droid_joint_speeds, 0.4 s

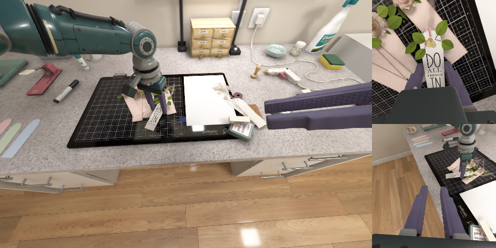R joints 62 23 -82 62 -47 73 -86, 309 24 249, -41 78 -48, 91 37 -19, 22. L joints 20 36 -32 64 44 -70 29, 309 321 24, 0 0 -100, 37 -93 0, 36. Torso joints 659. Camera 152 47 381, 41 36 -84, 66 -75 0

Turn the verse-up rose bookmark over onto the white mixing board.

[-0.13, 0.00, 0.02, -0.06, 0.10, -0.07, 0.12, 0.72, -0.07, 0.16, 0.11, 0.44, 0.08, -0.30, 0.28, 0.56, 0.000]
